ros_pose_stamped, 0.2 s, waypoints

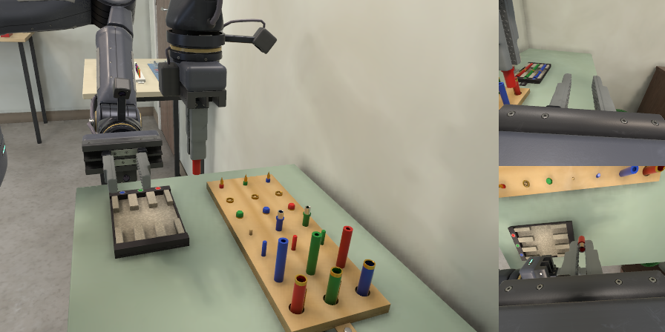R 462 -190 171, 0 0 -100, -1 -100 0, 9. L 371 -198 137, 0 -100 0, -100 0 0, 30. Base. Camera 347 -657 374, 35 83 -43, 93 -36 6
right_pose: {position: {x: 0.4622, y: -0.1904, z: 0.1713}, orientation: {x: 1.000, y: -0.004, z: 0.002, w: 0.000}}
right_gripper: {position: 0.0091}
left_pose: {position: {x: 0.3707, y: -0.1983, z: 0.1368}, orientation: {x: 0.500, y: -0.502, z: 0.498, w: 0.500}}
left_gripper: {position: 0.0301}
base: {forward: 0.0000, left: 0.0000, turn_left: 0.000}

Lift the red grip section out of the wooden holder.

right_pose: {position: {x: 0.4200, y: -0.1938, z: 0.1966}, orientation: {x: 1.000, y: 0.000, z: -0.001, w: 0.000}}
right_gripper: {position: 0.0001}
left_pose: {position: {x: 0.3706, y: -0.1978, z: 0.1363}, orientation: {x: 0.501, y: -0.502, z: 0.498, w: 0.499}}
base: {forward: 0.0000, left: -0.0004, turn_left: 0.000}
